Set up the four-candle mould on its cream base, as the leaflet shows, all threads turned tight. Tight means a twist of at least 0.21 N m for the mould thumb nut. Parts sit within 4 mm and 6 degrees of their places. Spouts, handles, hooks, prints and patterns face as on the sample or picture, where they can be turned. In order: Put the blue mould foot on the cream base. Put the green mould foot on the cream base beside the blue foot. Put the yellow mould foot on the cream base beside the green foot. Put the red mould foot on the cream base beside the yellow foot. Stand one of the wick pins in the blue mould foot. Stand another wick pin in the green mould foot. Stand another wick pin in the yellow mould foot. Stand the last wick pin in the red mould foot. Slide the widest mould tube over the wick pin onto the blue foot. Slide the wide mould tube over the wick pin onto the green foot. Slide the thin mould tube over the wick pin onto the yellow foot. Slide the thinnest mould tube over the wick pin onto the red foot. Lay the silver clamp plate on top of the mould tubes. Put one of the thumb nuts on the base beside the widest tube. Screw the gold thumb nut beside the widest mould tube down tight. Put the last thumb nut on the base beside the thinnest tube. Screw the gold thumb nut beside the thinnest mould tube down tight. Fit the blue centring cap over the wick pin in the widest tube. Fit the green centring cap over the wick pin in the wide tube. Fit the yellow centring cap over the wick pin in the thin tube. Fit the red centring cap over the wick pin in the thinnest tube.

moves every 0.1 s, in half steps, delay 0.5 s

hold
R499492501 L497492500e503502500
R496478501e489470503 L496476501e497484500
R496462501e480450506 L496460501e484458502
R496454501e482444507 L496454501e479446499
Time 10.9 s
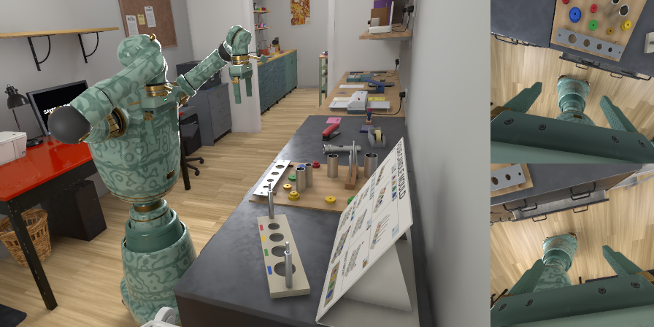C523 R432572491500600500466500406110e391544437 L494562560499600500466499406110e480521630

R499458501e487450507 L499458501e482450499
R503468500e490460504 L503470500e487460499
R504486499e494478503 L504488499
hold
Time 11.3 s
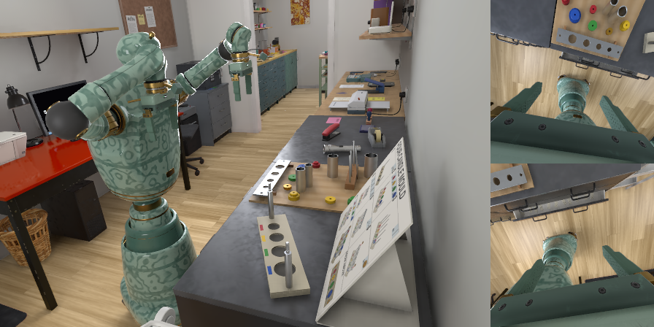C523 R432567491500600500466500406110e389537438 L493557560499600499466499406110e478517630

hold
hold
hold
hold
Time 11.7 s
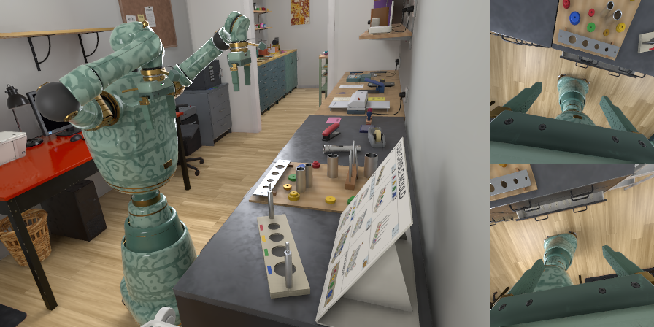C523 R432560491500600500466500406110e386529440 L493551560499600500466499406110e476508629

B501500502
B504500507
B507501513
L501500501 B510501519
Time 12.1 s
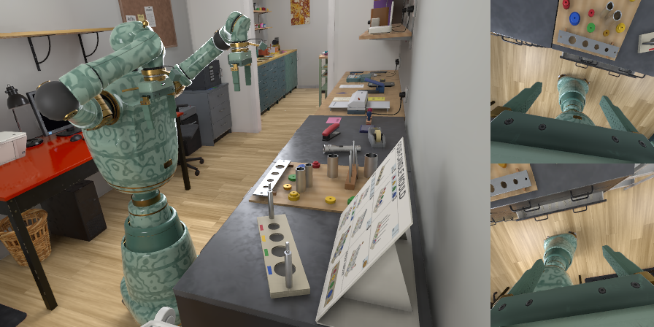C523 R432560491500600500466500406110e386529439 L494551560499600500466499406110e476509629

B513501524
B516501529
B518502533
B520502537
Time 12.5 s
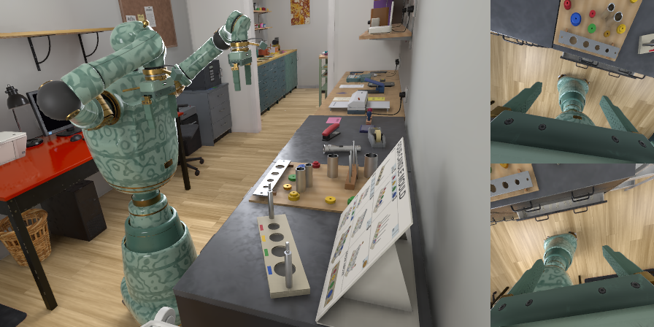C523 R435560492500600500468500405110e391529439 L495551562500600500468499405110e476509631

B522503541
B524503544
B525503546
B526503548
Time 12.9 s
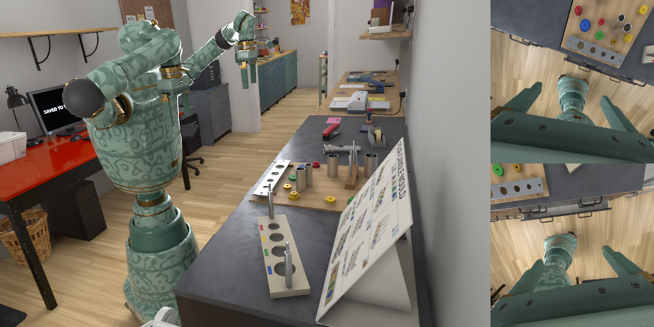C523 R448560495500600500476500403110e409529440 L502551571500600500476499403110e478509638

B526503548
B526503548
B525503547
B525503546
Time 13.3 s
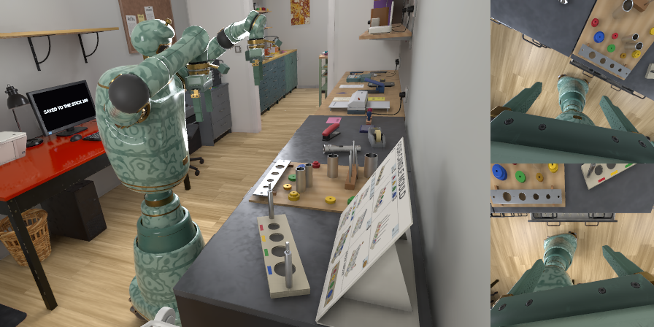C523 R466560503500600500487500401110e429529442 L511551584500600499487499401110e478509646

B524502543
B522502540
B520502537
B518502533
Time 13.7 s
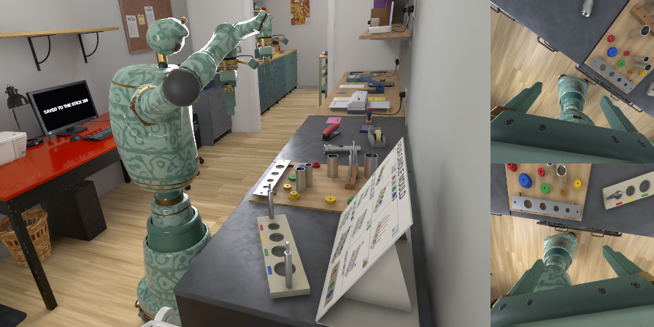C523 R489560517500600500504500400110e466529452 L520551604500600499504499400110e478509661

B515502529
B512501523
B510501518
B507501512
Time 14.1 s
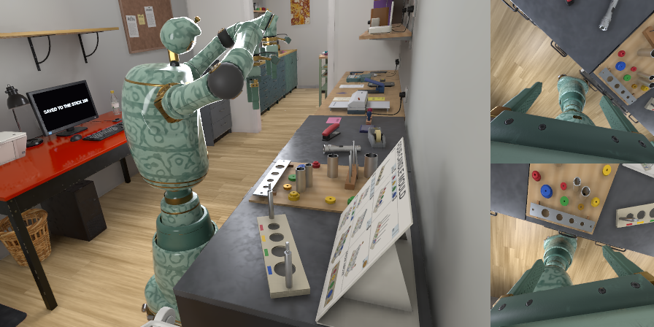C523 R505560529500600500516500401110e491529462 L525551620500600499516499401110e476509671

B504500507
hold
hold
hold
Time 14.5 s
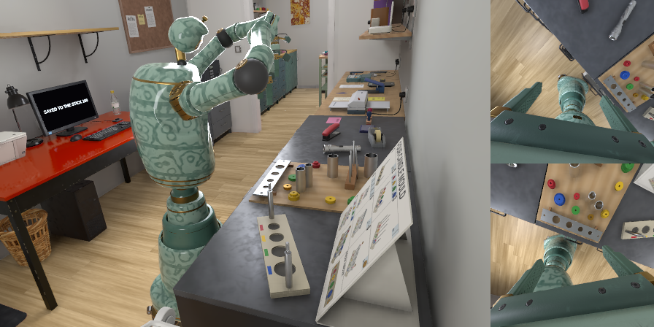C523 R514560538500600500523500403110e504529470 L527551629500600499524499403110e474509677

hold
hold
hold
R499500501
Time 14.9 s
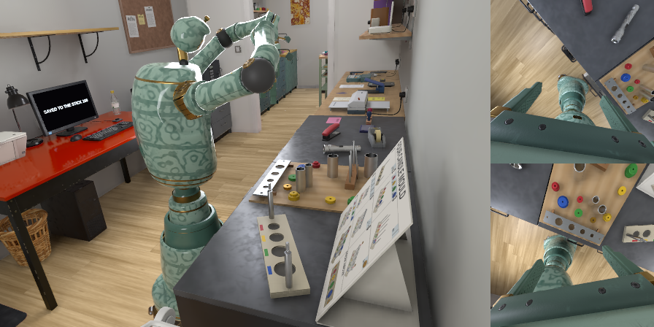C523 R515560539500600500524500403110e507529471 L527551631500600499525499403110e474509678

R497502506504498501500
R496504510506494503500
R494508511507494504500
R495510517511492506500e500508497
R490510521513490507500e497504494
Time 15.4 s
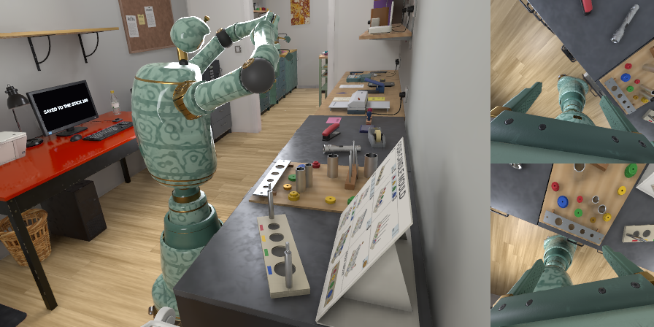C523 R515560539500600500524500403110e507529471 L527551631500600499525499403110e474509678

R488510527516490507500e499506496
R486510531520490508500e500514494
R483508537524490512500e500518492
R479508541527490515500e501518496
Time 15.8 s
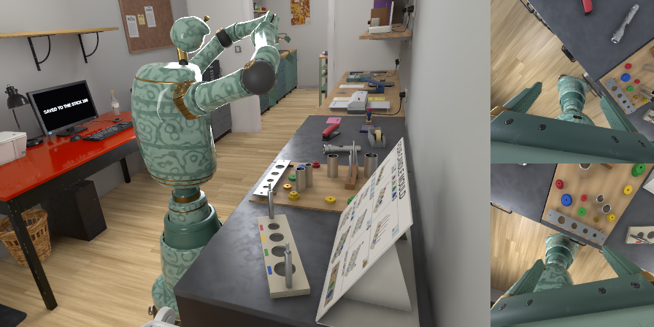C523 R515561541498600504528504404110e507531471 L527551631500600499525499403110e474509678

R476504547530492515500e501518496
R472500551534494517500e499520493
R469494554537496519500e500526492
R470486557540498522500e501526490
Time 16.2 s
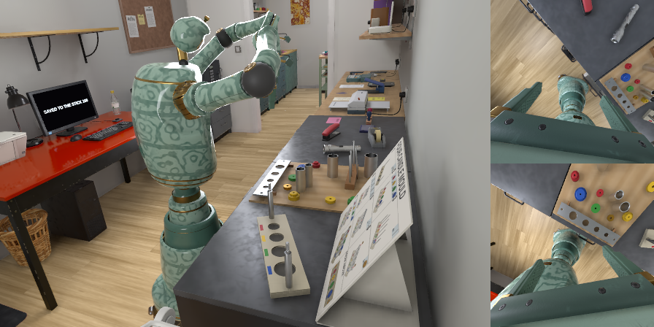C523 R512564548491598517535519408110e507533470 L527551631500600499525499403110e474509678

R472476560546502525500e496526490
R475466560547506529500e494524489
R481456560548512531500e493526487
R491448558548518533500e494530489
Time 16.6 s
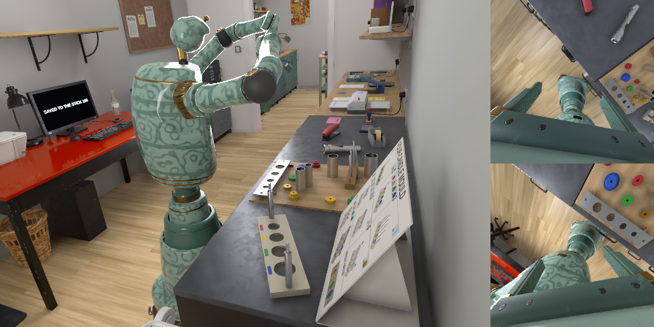C523 R507565557479591535537541416110e507536469 L527551631500600499525499403110e474508678

R502440552550524538500e491530489
R519436546549530542500e490530487
R537434539546536545500e489526486
R555438529543542548500e487522487
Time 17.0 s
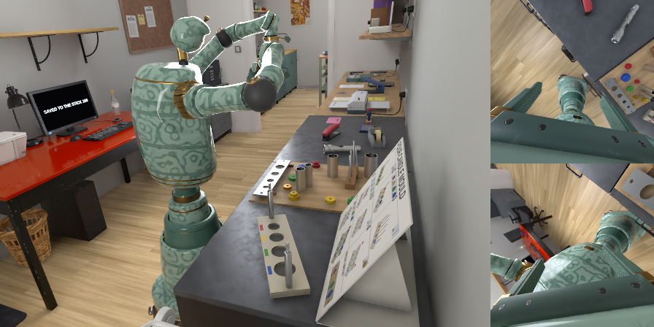C523 R501560570464570562525571434110e507541468 L527551631500600499525499403110e474509678

R574446519540546550500e489528489
R591458510535550556500e491526492
R606472500530554566500e493522493
R613488493526554579500
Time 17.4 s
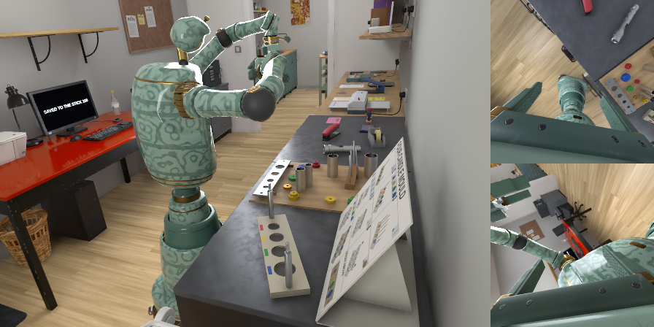C523 R502548582463533587493592463110e505547465 L527551631500600499525499403110e474509678

R617506489525550592500
R619522490527546607500
R613538490531542620500
R600550492535540621500e527508527
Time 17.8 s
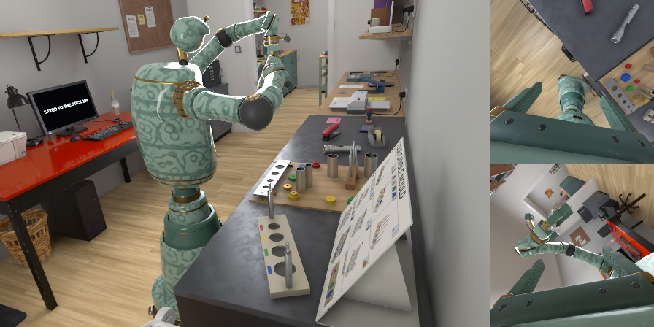C523 R520535587495492600446584504110e503553463 L527551631500600499525499403110e474509678

R585560491537540617500e529502531
R573570488535542613500e529500534
R562580482534546609500e527498532
R551588474531550606500e523498528
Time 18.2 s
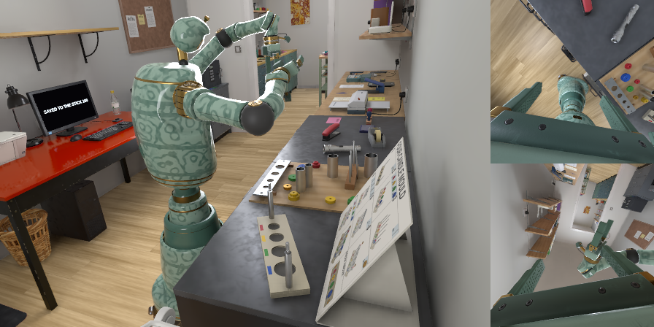C523 R543537585534486593414534537110e505556465 L527551631500600499525499403110e474509678

R538592467528554600500e522496529
R521594462522558595500
R505592458518562587500
R492586456512562582500
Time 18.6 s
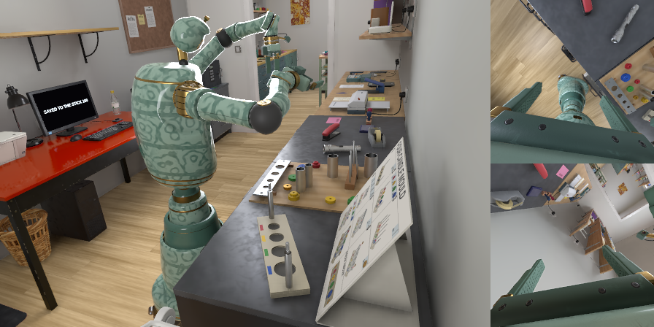C523 R564552582566513574445440559110e512557473 L527551631500600499525499403110e474509678

R480578455508562575500e514496522
R470568456502560566500e513500521
R464556459498558559500e514498525
R459544462495554554500e513496521
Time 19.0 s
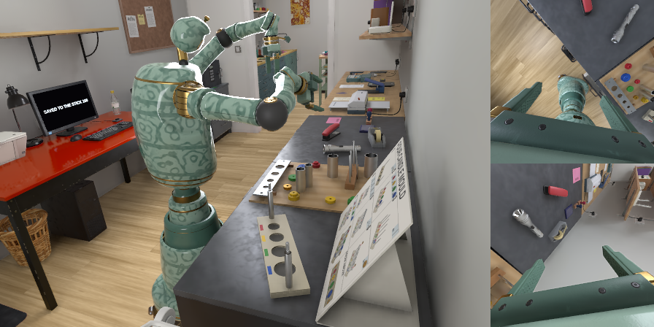C523 R571570576569547555516416552110e515557477 L527551631500600499525499403110e474509678

R459534465492550548500e512496520
R459526468489546543500e510496518
R461516471486542537500e512494523
R463510475486538531500e509496517
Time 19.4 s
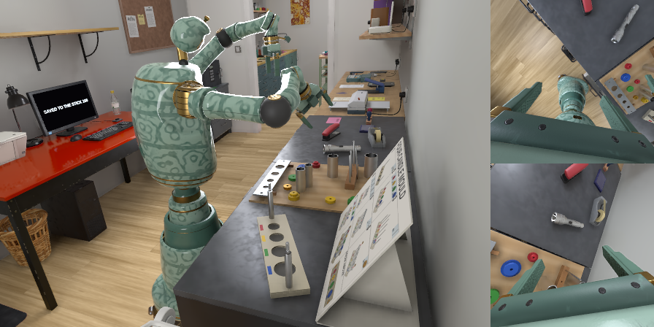C523 R567589565549583528581445519110e519556482 L527551631500600499525499403110e474509678

R466506478486534526500e507496515
R472502481486530523500e507496515
R476500482487526519500e507498515
R480498486487520516500e506498511
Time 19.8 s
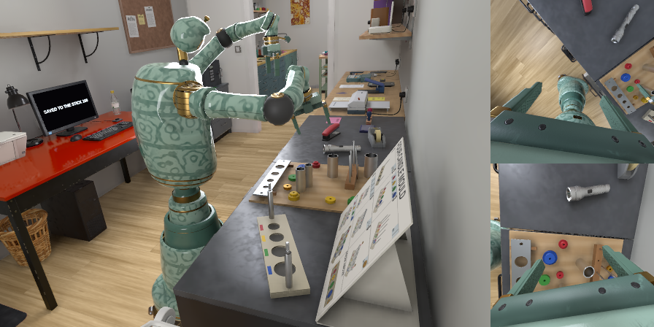C523 R558596558524597509597477488110e521556486 L527551631500600499525499403110e474509678

R483496489490518513500e504498510
R484496490492516511500e504498510
R489496492492512509500e503498508
R491496494494508506500e503498506
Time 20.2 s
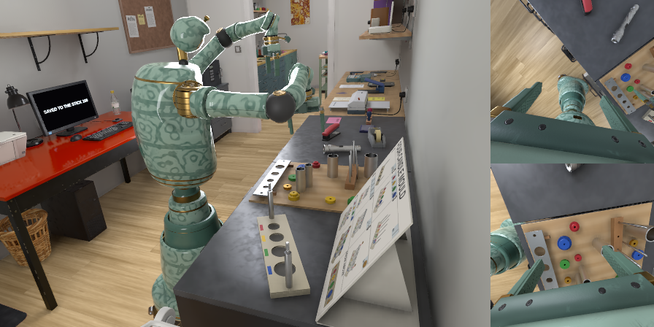C523 R552597553505600495594493465110e522555489 L527551631500600499525499403110e474509678

R493496496496506504500e501498504
R494498497497504503500e501500504
R497498500499502501500
hold
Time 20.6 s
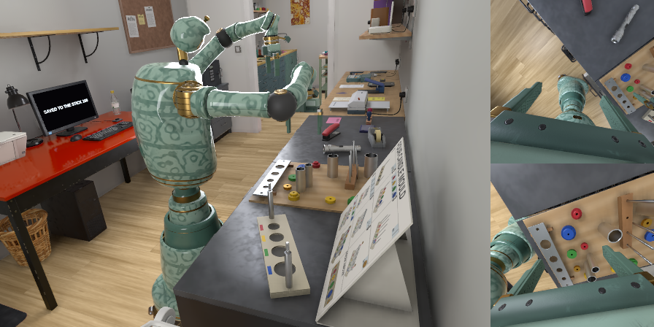C523 R548597551496599489589499455110e523555491 L527551631500600499525499403110e474509678

hold
R500506500500496500492
R499518501500492500478
R497550503500490500500
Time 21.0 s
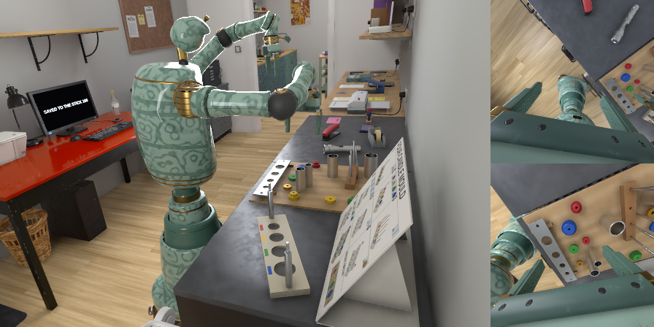C523 R547596550492599485587500450110e524554492 L527551631500600499525499403110e474508678

R497580503500486500486
R499594501499484499500
R497592503499486499494
R497582503501488499500
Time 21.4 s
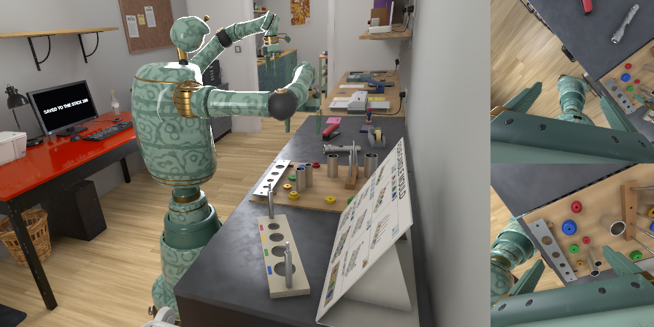C523 R547597550491598485587500451102e524555492 L527551631500600499525499403110e474508678

R499568501501492499500
R497544500
R497522500
R500508500
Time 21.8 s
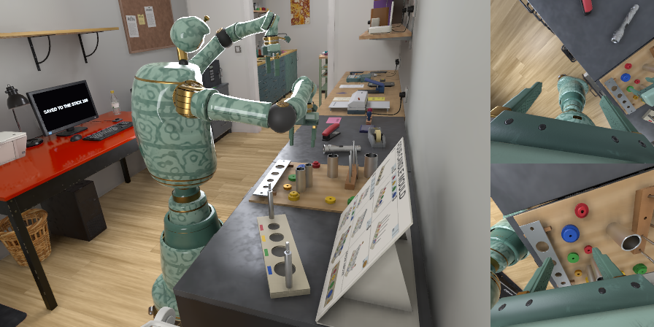C523 R547612551493598484592500460074e523567493 L527551631500600499525499403110e474508678

R500502500
hold
hold
hold
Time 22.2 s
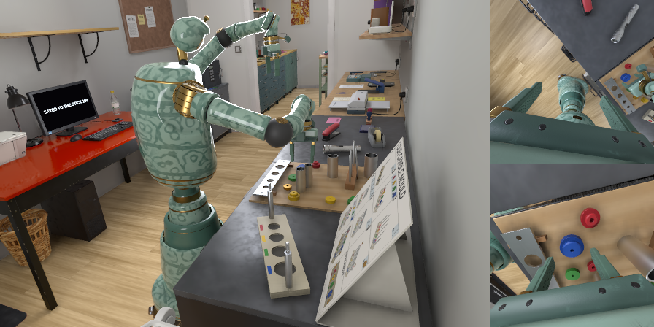C523 R547628551494598483594500465068e520578494 L527551631500600499525499403110e474508678

hold
hold
R499498499
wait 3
R500512500
R501524501
R501528501
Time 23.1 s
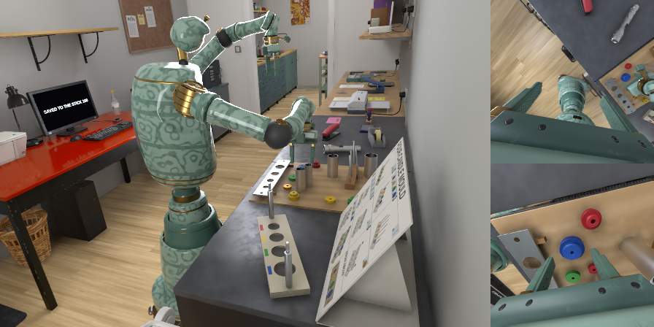C523 R547628551494598484594500465068e519578494 L527551631500600499525499403110e474508678

R500524500
R497514500
hold
hold
R500500500500500500460
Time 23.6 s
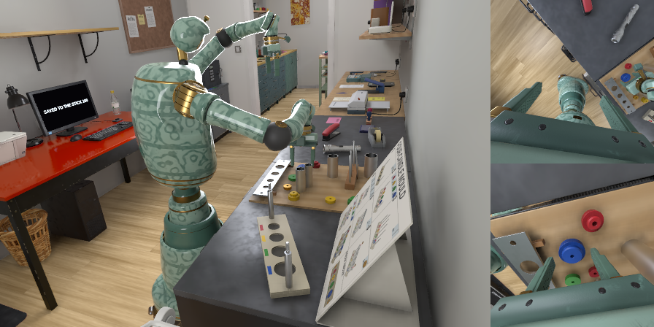C523 R547633551494598484594500465068e519581495 L527551631500600499525499403110e474508678

R500500500500500500460
R500498500500500500460
R499498499500500500490
R499498499500500500490
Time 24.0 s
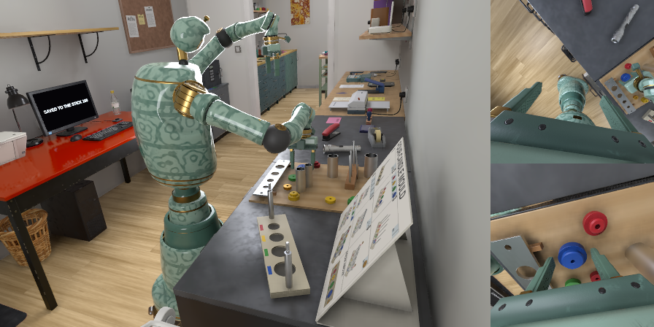C523 R547635551494598484594500465068e518582495 L527551631500600499525499403110e474508678

R499498499500500500490
hold
R499500501
hold
hold
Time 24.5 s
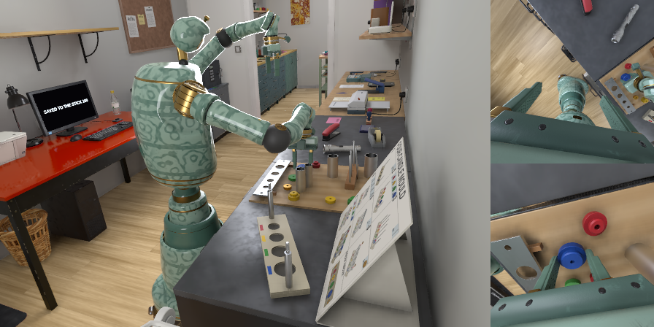C523 R547635551494598484594500465050e518582495 L527551631500600499525499403110e474508678

hold
R500480500
R500458500
R499434499
R499420493e514450489
R495412476e507444473
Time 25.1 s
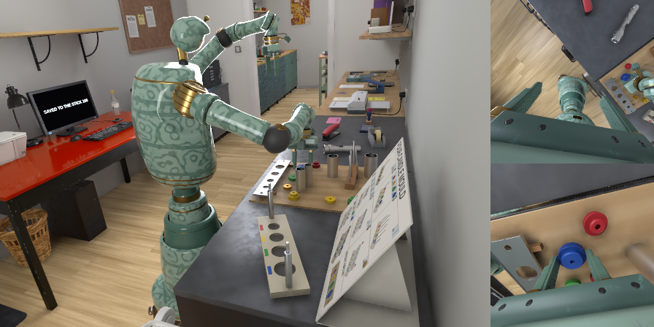C523 R547635551494598484594500465050e518582495 L527551631500600499525499403110e474508678

R490416453
R482438427
R476468407
R475490397
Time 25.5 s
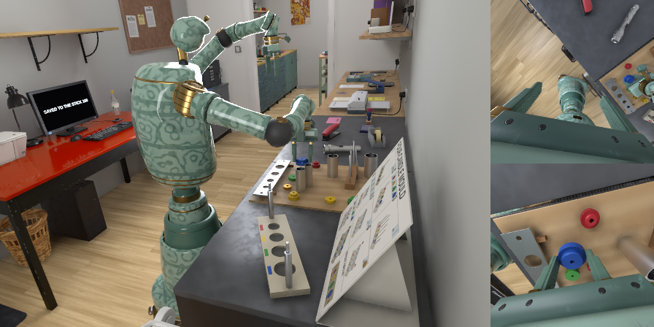C523 R547624551495599484594499465050e520576494 L527551631500600499525499403110e474508678

R475500394
R475504394
R473504393
R473504396
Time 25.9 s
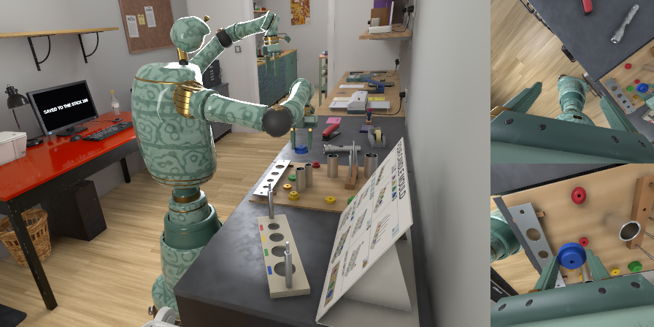C523 R544609536495599484594499465050e516564480 L527551631500600499525499403110e474509678

R475504397
R475504397
R473504396
R473504396
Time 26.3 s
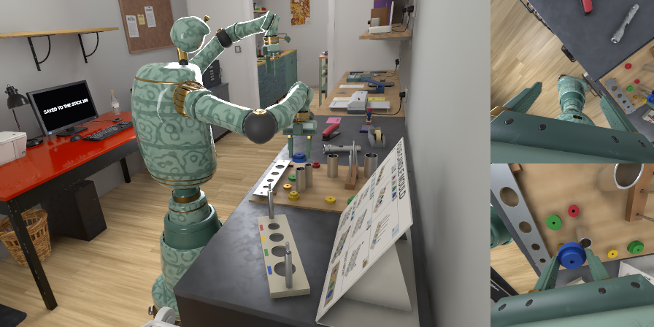C523 R538610513494599484594500465050e501562462 L527551631500600499525499403110e474509678

R473504396
R475504397
R476502398
R475504397
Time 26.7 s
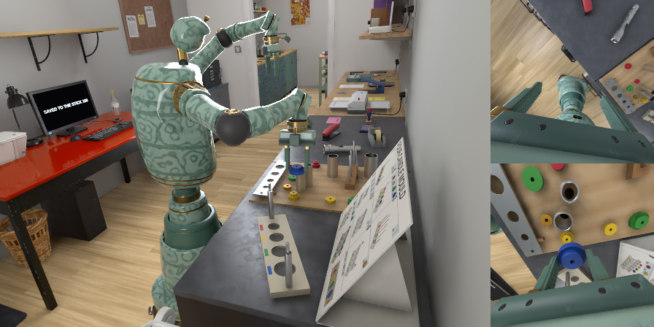C523 R534611494494599484594500465050e488558452 L527551631500600499525499403110e474509678

R475504397
R475502397499500501500
R475502397
R473504398
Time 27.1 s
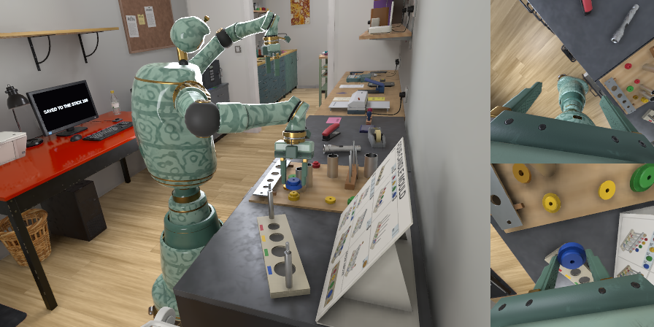C523 R528612468494599484594500465050e467546445 L527551631500600499525499403110e474509678

R473504398
R475504397
R475504397e484506499
R475508397e494514497
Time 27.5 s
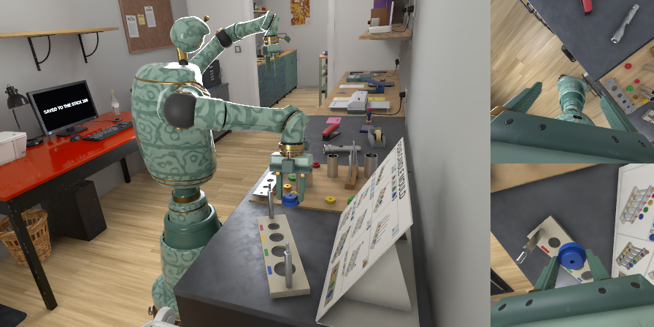C523 R523613445494598484594500465050e456541444 L527551631500600499525499403110e474509678

R476516404
R481536428
R488554455
R496548479
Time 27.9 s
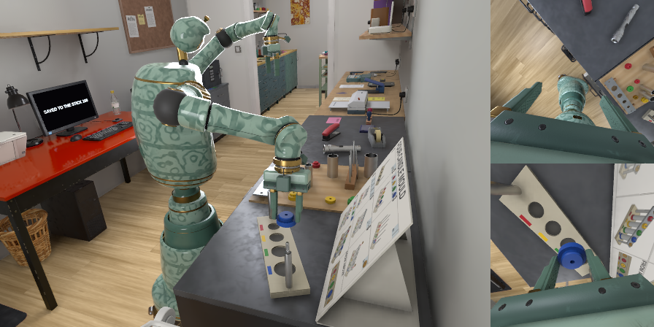C523 R517615422494598484594500465050e452540444 L527551631500600499525499403110e474509678

R500528494500498500500
R500512503
hold
hold
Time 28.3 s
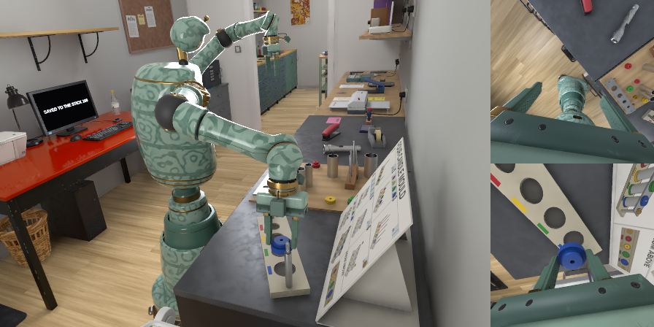C523 R513621407494598484594500465050e453542444 L527551631500600499525499403110e474509678

R500498500
hold
hold
R504512504
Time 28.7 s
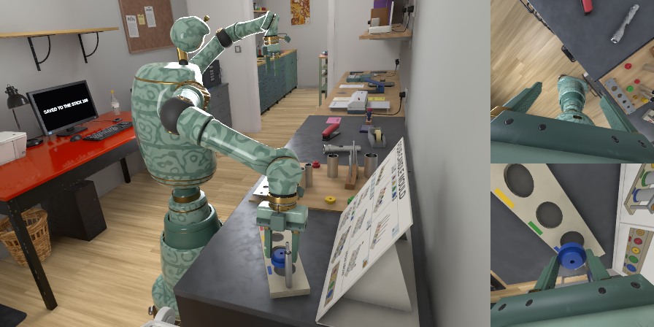C523 R513627405494598483594500466050e456545444 L527551631500600499525499403110e474509678

R509524508
R509526508
R504520504
R501514501
R499510501
R499510501
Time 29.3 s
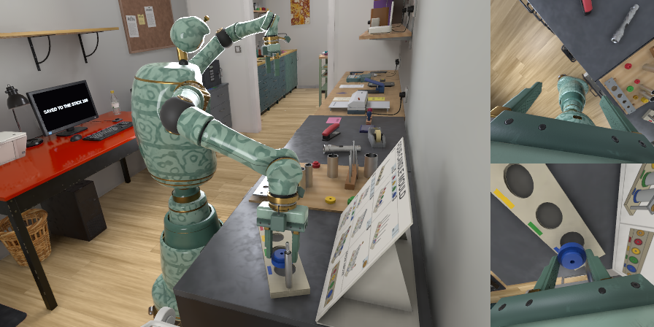C523 R514629406494598484594500466050e457545444 L527551631500600499525499403110e474509678

R500510500
R500506500
hold
hold
